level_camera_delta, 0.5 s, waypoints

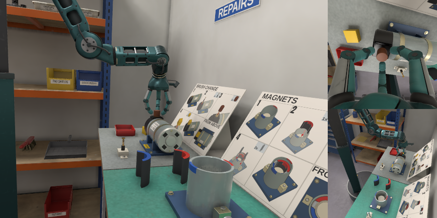R -19 157 977, 1 100 0, -2 0 -100, 42, tips 0 -29 152, 26 15 152, -25 15 152. Base. Camera 296, 1 15 99, 100 -7 0

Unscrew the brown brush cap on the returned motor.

R500500501500495501467t500518496i481489494m518489494 B500500500
